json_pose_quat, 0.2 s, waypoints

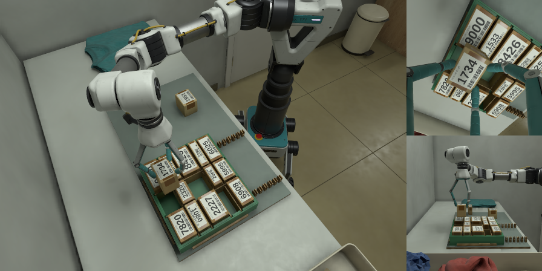R 633 -416 183, 6 8 -99, -58 81 3, 54, tips 0 -43 200, 24 16 200, -23 16 200. Base. Camera 999 -275 875, -57 -6 -82, -9 100 -1
{"arm": {"position": [0.633, -0.416, 0.183], "rotation": [0.040, -0.303, 0.952, 0.031], "gripper": 0.054, "thumb": [0.000, -0.043, 0.200], "index": [0.024, 0.016, 0.200], "middle": [-0.023, 0.016, 0.200]}, "base": [0.000, 0.000, 0.000]}

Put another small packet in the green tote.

{"arm": {"position": [0.670, -0.410, 0.168], "rotation": [0.050, -0.303, 0.951, 0.027], "gripper": 0.039, "thumb": [0.000, -0.017, 0.195], "index": [0.011, -0.003, 0.195], "middle": [-0.010, -0.003, 0.194]}}
